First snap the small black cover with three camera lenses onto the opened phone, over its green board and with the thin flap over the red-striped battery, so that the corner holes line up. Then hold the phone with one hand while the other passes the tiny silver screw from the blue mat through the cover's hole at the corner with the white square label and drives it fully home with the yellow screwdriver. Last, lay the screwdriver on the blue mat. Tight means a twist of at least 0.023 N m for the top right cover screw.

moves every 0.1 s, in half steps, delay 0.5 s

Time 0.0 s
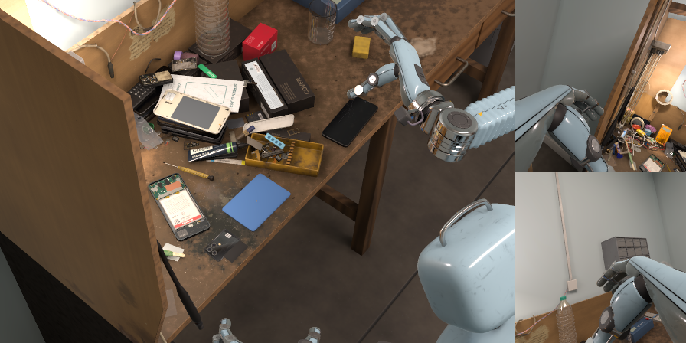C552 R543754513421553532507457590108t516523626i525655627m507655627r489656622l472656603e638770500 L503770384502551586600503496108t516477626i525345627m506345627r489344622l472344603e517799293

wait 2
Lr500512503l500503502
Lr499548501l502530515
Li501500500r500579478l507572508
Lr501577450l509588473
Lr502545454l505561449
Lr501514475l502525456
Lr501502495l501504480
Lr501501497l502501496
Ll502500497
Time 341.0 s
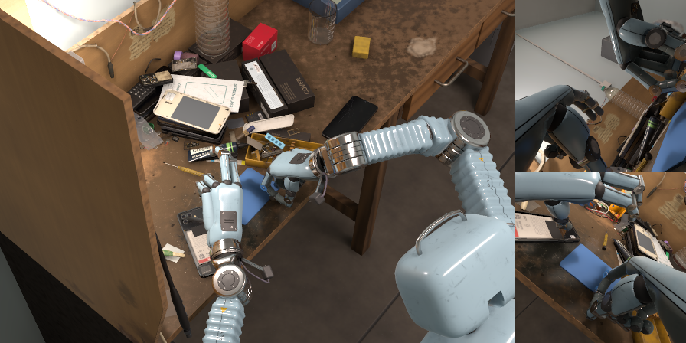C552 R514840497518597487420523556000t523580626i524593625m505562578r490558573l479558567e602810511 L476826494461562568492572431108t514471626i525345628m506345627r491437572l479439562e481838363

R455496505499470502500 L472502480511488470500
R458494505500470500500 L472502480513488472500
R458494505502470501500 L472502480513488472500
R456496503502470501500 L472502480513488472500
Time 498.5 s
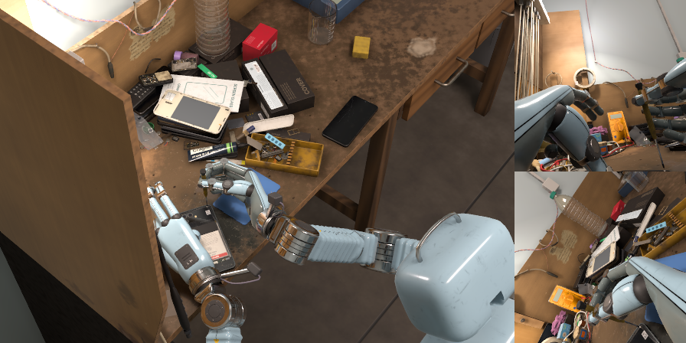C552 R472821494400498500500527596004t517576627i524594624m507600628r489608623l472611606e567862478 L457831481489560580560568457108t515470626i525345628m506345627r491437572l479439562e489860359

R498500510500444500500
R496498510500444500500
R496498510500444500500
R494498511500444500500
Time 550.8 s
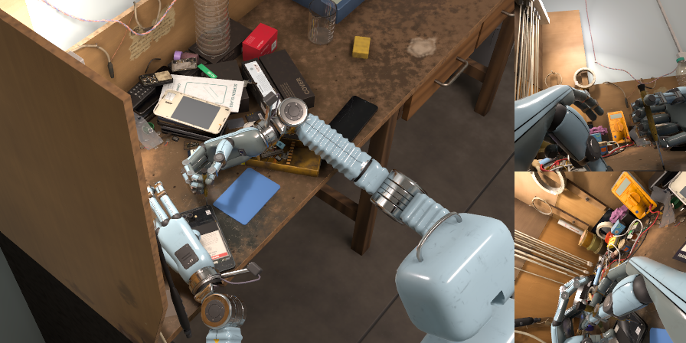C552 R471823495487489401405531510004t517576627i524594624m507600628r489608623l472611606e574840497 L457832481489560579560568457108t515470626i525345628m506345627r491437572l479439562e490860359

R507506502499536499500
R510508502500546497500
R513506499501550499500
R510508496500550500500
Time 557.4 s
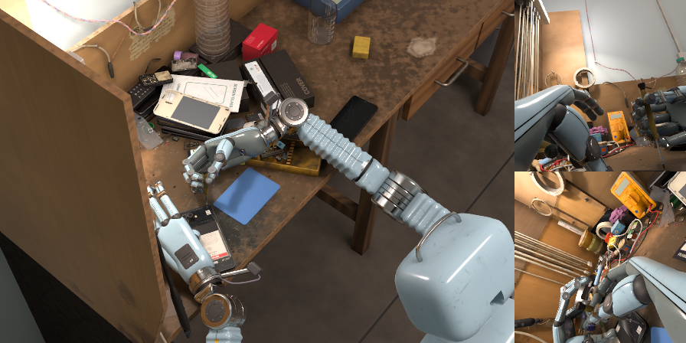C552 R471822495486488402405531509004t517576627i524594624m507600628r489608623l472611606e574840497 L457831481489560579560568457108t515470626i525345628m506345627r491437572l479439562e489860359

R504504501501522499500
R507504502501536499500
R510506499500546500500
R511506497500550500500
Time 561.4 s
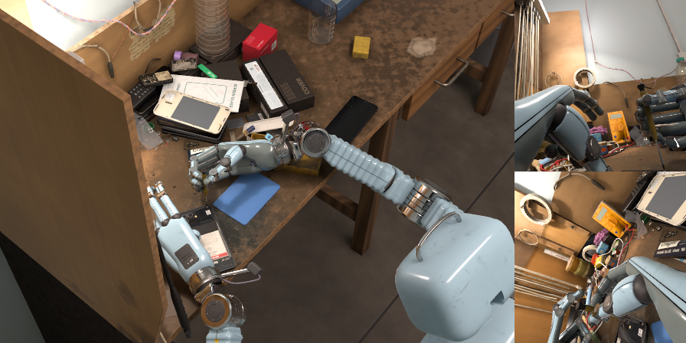C552 R471822496460488409412532535004t517576627i524594624m507600628r489608623l472611606e587850501 L457831481489560579560568457108t515470626i525345628m506345627r491437572l479439562e490860359

hold
hold
R501500501
R503500503
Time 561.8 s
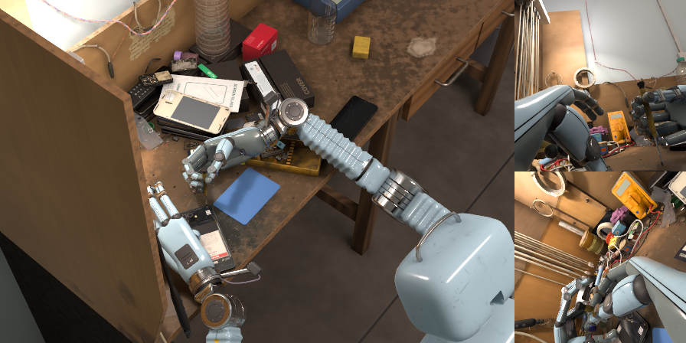C552 R471821495487488402405531509004t517576627i524594624m507600628r489608623l472611606e574840498 L457832480489560579560568458108t515470626i525345628m506345627r491437572l479439562e490860359

hold
R499502501
R500502500
hold
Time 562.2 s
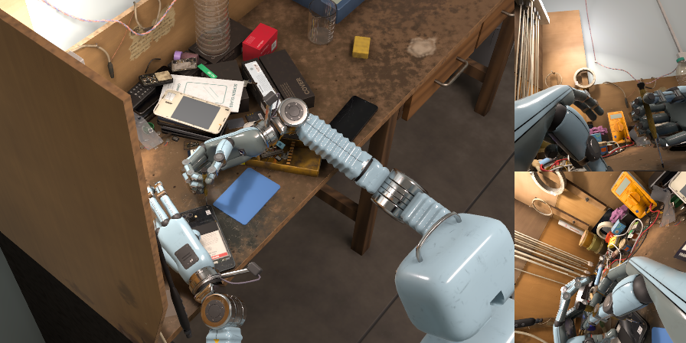C552 R471822495486488402405531509004t517576627i524594624m507600628r489608623l472611606e574840498 L457831481489560579560568457108t515470626i525345628m506345627r491437572l479439562e490860359

hold
hold
R499498499
R499496499
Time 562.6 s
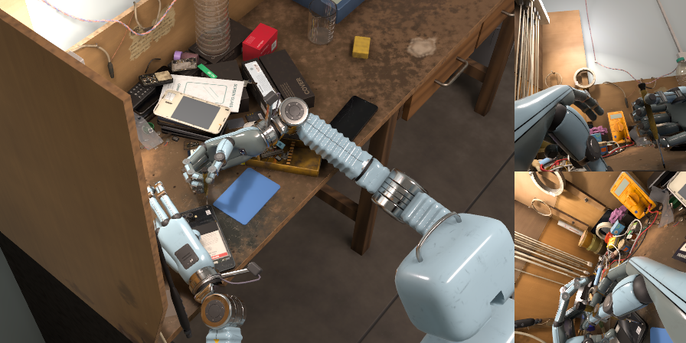C552 R471822496486488402405531509004t517576627i524594624m507600628r489608623l472611606e574840498 L457832481489560579560568457108t515470626i525345628m506345627r491437572l479439562e490860359

hold
R500500500
R500502500
hold
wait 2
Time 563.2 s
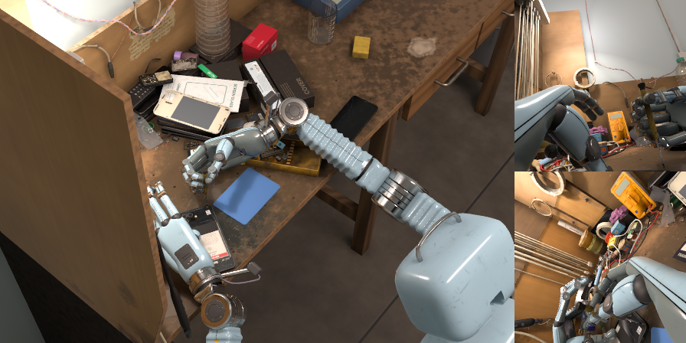C552 R471822495486488402405531509004t517576627i524594624m507600628r489608623l472611606e574840498 L457832481489560579560568457108t515470626i525345628m506345627r491437572l479439562e490860359

R501502499
R501504499
hold
R500502500
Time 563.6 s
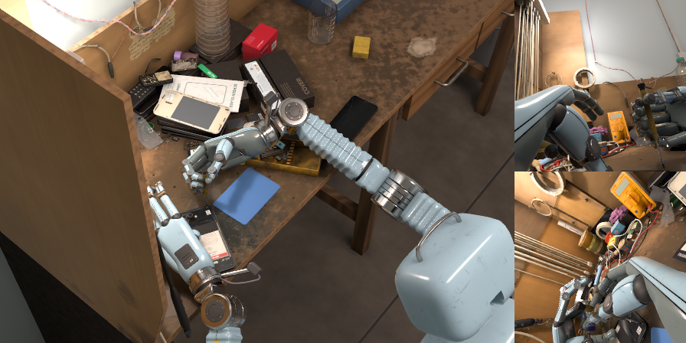C552 R471822495486488402405531509004t517576627i524594624m507600628r489608623l472611606e574840498 L457832481489560579560568457108t515470626i525345628m506345627r491437572l479439562e490860359

R500504500
R500504500500502500500
R503504500500510500500
R504504501500522500500
R507506502500536500500
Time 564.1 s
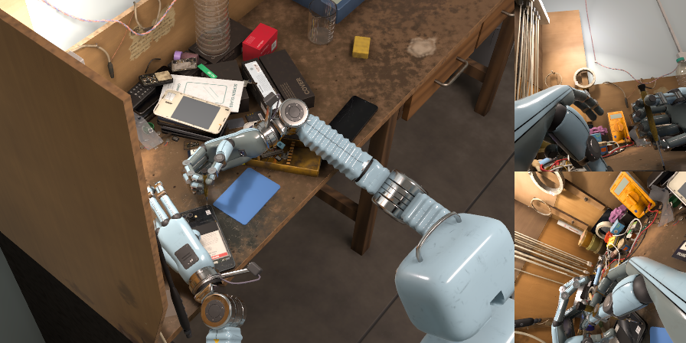C552 R471823495486488402405531509004t517576627i524594624m507600628r489608623l472611606e574840498 L457832481489560579560568457108t515470626i525345628m506345627r491437572l479439562e490860359

R508506500500546497500
R511506497499550499500
R511506495500548500500
R511506492500548500500
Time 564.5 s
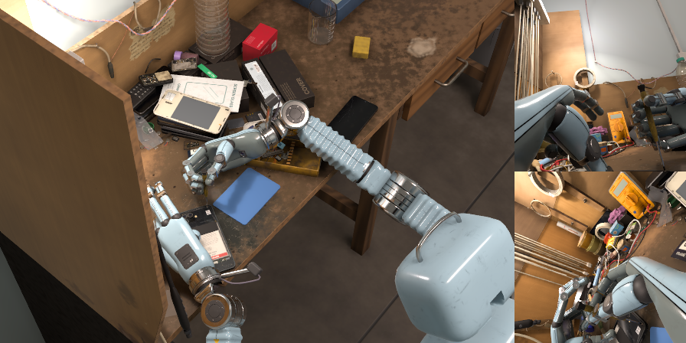C552 R471823495483488402406531512004t518576627i524594624m507600628r489608623l472611606e576843498 L457832481489560580560568457108t515470626i525345628m506345627r491437572l479439562e490860359

R510506490500548500500
R509506489500548500500
R506506492499548501500
R504506493497550500500
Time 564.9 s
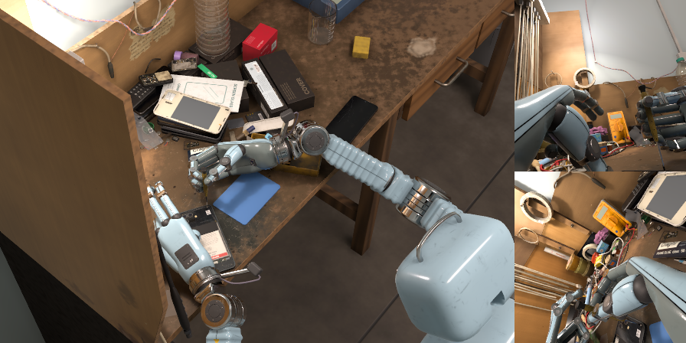C552 R471823496453488413415531542004t518576627i524594624m507600628r489608623l472611606e591852502 L457831481489560580560568457108t515470626i525345628m506345627r491437572l479439562e490860359

R504504493497552500500
R503504492499550501500
R502506490500550500500e437518441
R502504487499550499500e436504442
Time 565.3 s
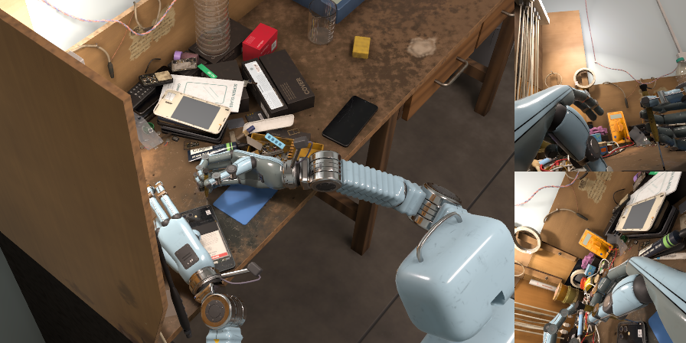C552 R472823495425489435435530570004t518576627i524594624m507600628r489608623l472611606e595858500 L457831481489560580560568457108t515470626i525345628m506345627r491437572l479439562e490860359

R502504487497550500500e436498442
R499504490499540501500e446494453
R499504493500530500500e462492467
R500502494
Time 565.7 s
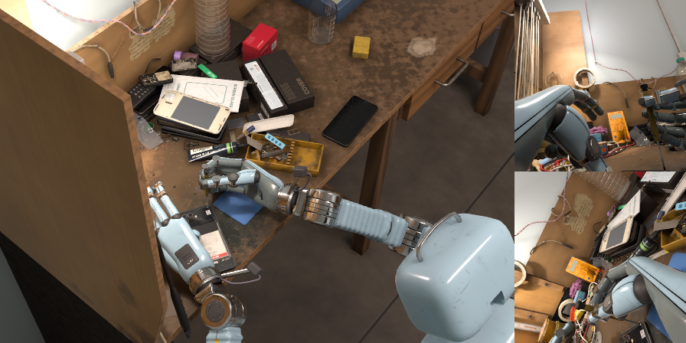C552 R473823495406488467465530589004t518576627i524594624m507600628r489608623l472611606e583867487 L457832481489560580560568458108t515470626i525345628m506345627r491437572l479439562e490860359

R500498497
R500496500
R500494500
R499494501500488500500
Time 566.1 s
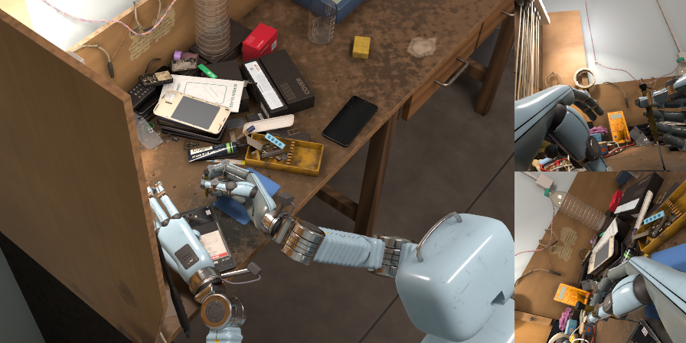C552 R473823494401487501497531595004t518576627i524594624m507600628r489608623l472611606e570867476 L457832480489560580560568458108t515470626i525345628m506345627r491437572l479439562e490860359

R496496504500472500500
R497500511500458500500e550510546
R498500513500450500500e566504559
R500500511500446500500e573494563
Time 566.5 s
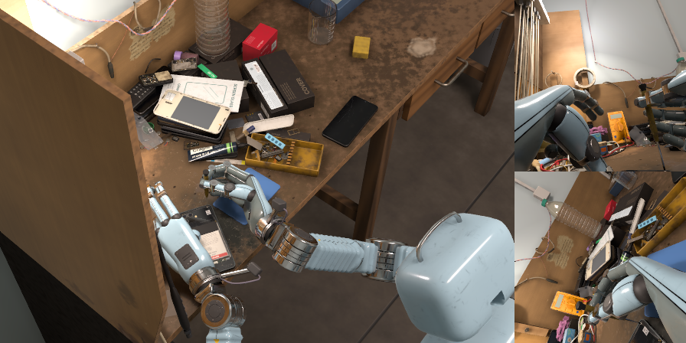C552 R473822494401488508504531595004t517576627i524594624m507600628r489608623l472611606e567866474 L457832481489560579560568457108t515470626i525345628m506345627r491437572l479439562e490860359

R500498508500444500500e574482565
R498498510500442500500
R496498510500442500500
R497498508500444500500
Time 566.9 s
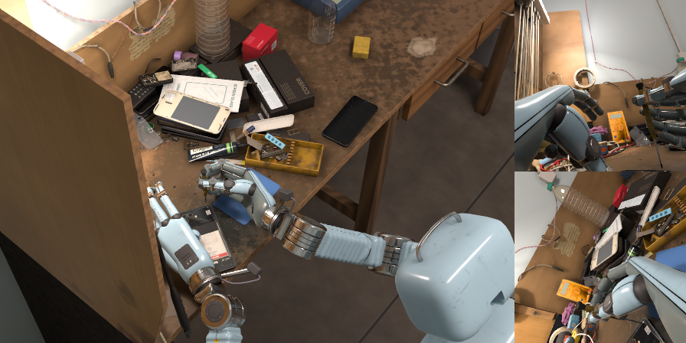C552 R472822494401488489486531594004t517576627i524594624m507600628r489608623l472611606e573867480 L457832481489560580560568457108t515470626i525345628m506345627r491437572l479439562e490860359

R497498511500448500500e535440547
R496498513500448500500e504456524
R493498513500446500500e470470504
R491498508501446501500e442472492
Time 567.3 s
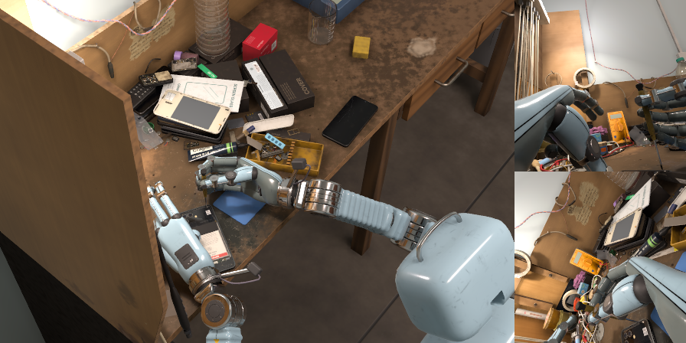C552 R471822494414488450449531580004t517576627i524594624m507600628r489608623l472611606e588863493 L457832481489560579560568457108t515470626i525345628m506345627r491437572l479439562e490860359

R491496506501446501500
R493494501501454501500
R493494498501464501500
R496500499500480500500
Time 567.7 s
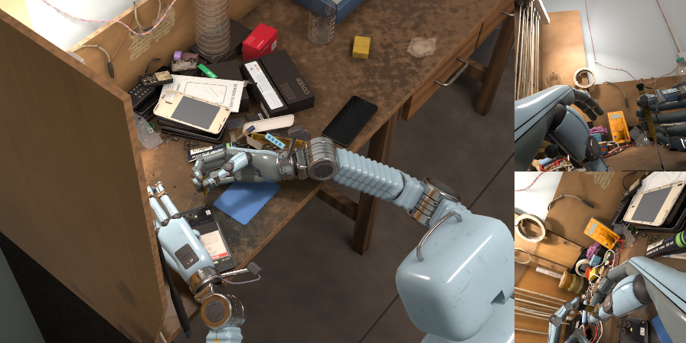C552 R471822495442488420421532552004t517576627i524594624m507600628r489608623l472611606e594853502 L457831481489560579560568457108t515470626i525345628m506345627r491437572l479439562e490860359

R500502500500494500500
R501504501
hold
hold
